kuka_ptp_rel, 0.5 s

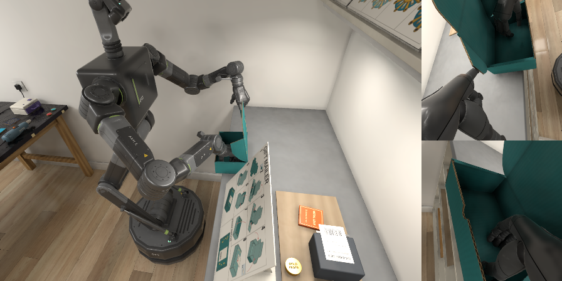R joints 58 36 -89 101 42 -44 31, 429 -39 838, 0 1 -100, 68 73 1, 36, tips 14 19 125, 21 70 126, 4 69 125, -13 69 121, -27 71 109. L joints 34 33 -17 99 56 -101 -32, 452 257 953, -12 21 -97, -51 83 24, 96, tips 15 17 121, 26 -148 91, 5 -40 64, -10 -38 58, -21 -35 57. Torso joints 370. Base. Camera 491 -794 1606, -14 76 -64, 99 15 -4

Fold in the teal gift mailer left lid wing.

R: PTP_REL {A1 0.02, A2 0.04, A3 0.00, A4 -0.01, A5 0.07, A6 0.04, A7 -0.05}
R: GRIP(30.7)
R: SET_thumb({thumb_x 1.2, thumb_y 6.8, thumb_z -0.9})
R: SET_index({index_x -0.4, index_y -1.4, index_z -0.2})
L: PTP_REL {A1 -3.63, A2 -0.98, A3 -4.56, A4 12.12, A5 -6.17, A6 0.20, A7 21.18}
L: GRIP(96.0)
L: SET_index({index_x 7.8, index_y 0.3, index_z -0.4})
L: SET_little({little_x -0.6, little_y -1.8, little_z -2.0})
